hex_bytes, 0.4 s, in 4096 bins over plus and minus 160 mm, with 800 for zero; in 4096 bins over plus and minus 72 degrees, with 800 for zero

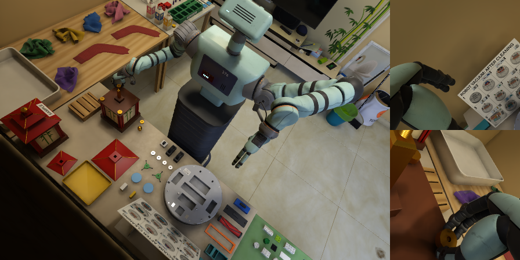R -209 1125 904, 0 100 -1, -100 0 7, 18, tips 12 23 104, 20 53 105, 6 53 104. L 321 680 323, -1 100 0, 60 1 80, 81, tips 13 10 103, 18 -89 104, 3 -90 105. Base. Camera 1320, 19 85 50, 98 -22 0

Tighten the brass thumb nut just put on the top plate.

7F57FB8057FC8097DFF717E27C081680682780E8078148088098097FC800800800000800800800800800800800800800800800800
